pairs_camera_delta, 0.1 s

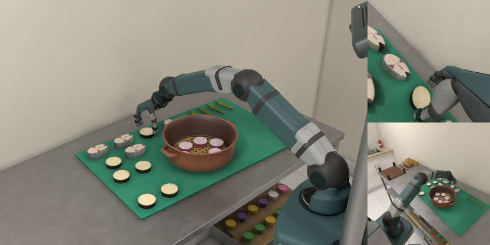R -142 17 1970, 0 86 52, -72 -36 59, 72, tips 15 3 125, 21 90 125, 4 90 125. Base. Camera 1080, 0 -86 -52

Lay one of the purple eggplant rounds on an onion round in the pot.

position x=+0 y=+8 z=+4 rotation rx=+0.1 ry=+0.1 rz=+0.0 grip=-10 thumb thumb_x=+0 thumb_y=+5 thumb_z=+0 index index_x=+0 index_y=-5 index_z=+0 middle middle_x=+1 middle_y=-5 middle_z=+0 | base forward=+0 left=+0 turn_left=+0.0
